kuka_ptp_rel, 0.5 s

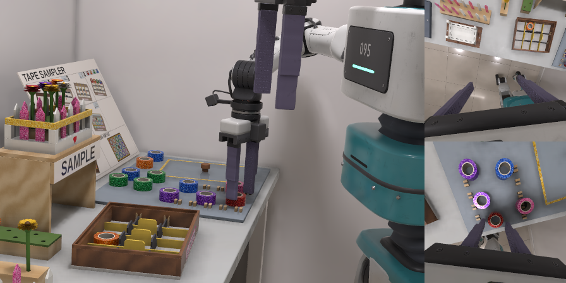R joints 107 85 -126 139 77 -76 98, 277 -323 41, -1 0 -100, -69 -72 0, 57. L joints 137 46 -102 112 -52 99 -114, 345 187 336, 0 0 -100, 0 -100 0, 128. Torso joints 399. Camera 557 1064 458, -15 -97 -21, -99 14 6

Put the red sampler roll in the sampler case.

R: PTP_REL {A1 -0.17, A2 -0.12, A3 -0.13, A4 -0.16, A5 -0.12, A6 0.17, A7 -0.03}
R: GRIP(37.2)
